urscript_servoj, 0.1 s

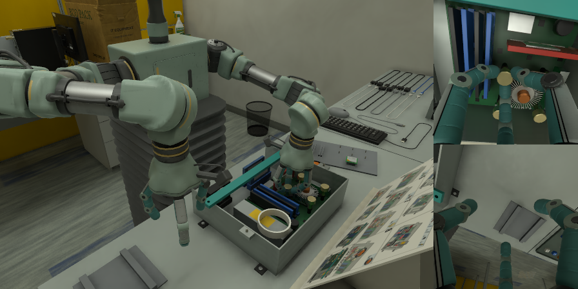R joints 119 49 -116 99 -103 101 -77, 496 -302 185, 0 0 -100, 1 -100 0, 87, tips 0 -52 147, 45 26 147, -45 26 147. L joints 73 17 -68 85 -154 136 142, 515 63 64, -10 0 -99, -62 78 6, 18, tips 0 16 146, 16 -9 147, -14 -9 146. Torso joints 311. Base. Camera 840 -520 587, -63 59 -51, 69 72 -2
servoj([2.0751, 0.8610, -2.0265, 1.7302, -1.8058, 1.7584, -1.3485]) # right
rq_move(98) # right
set_thumb([0.000, -0.052, 0.147]) # right
set_index([0.045, 0.026, 0.147]) # right
set_middle([-0.045, 0.026, 0.147]) # right
servoj([1.2814, 0.2905, -1.1928, 1.4907, -2.6816, 2.3777, 2.4825]) # left
rq_move(223) # left
set_thumb([0.000, 0.016, 0.146]) # left
set_index([0.016, -0.009, 0.147]) # left
set_middle([-0.014, -0.009, 0.146]) # left
set_torso([0.311])
set_base([0.000, 0.000, 0.0000])

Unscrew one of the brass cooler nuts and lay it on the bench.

servoj([2.0745, 0.8617, -2.0265, 1.7313, -1.8063, 1.7578, -1.3476]) # right
set_index([0.045, 0.026, 0.146]) # right
set_middle([-0.046, 0.027, 0.147]) # right
servoj([1.2811, 0.2908, -1.1916, 1.4930, -2.6816, 2.3798, 2.5406]) # left
rq_move(249) # left
set_thumb([0.000, 0.002, 0.139]) # left
set_index([-0.006, 0.003, 0.133]) # left
set_middle([0.006, 0.004, 0.134]) # left
set_base([0.000, 0.000, -0.0003])
